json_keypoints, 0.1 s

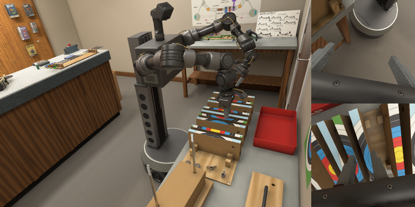R 577 -293 181, 5 5 -100, -6 -100 -6, 30. L 501 216 124, -44 -30 -85, -57 82 0, 110. Base. Camera 761 -1162 785, -51 70 -50, 85 51 -14
{"right": {"points": [570.5, -299.3, 300.7, 578.6, -268.1, 182.5, 575.6, -317.5, 179.6]}, "left": {"points": [553.5, 252.7, 225.7, 463.9, 270.1, 124.1, 537.5, 162.9, 124.2]}, "base": [0.0, 0.0, 0.000]}

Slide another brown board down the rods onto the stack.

{"right": {"points": [589.0, -257.6, 279.9, 589.4, -232.1, 160.1, 589.4, -281.7, 159.8]}, "left": {"points": [553.2, 252.3, 226.3, 463.6, 269.7, 124.8, 537.2, 162.5, 124.8]}, "base": [0.0, 0.1, 0.000]}
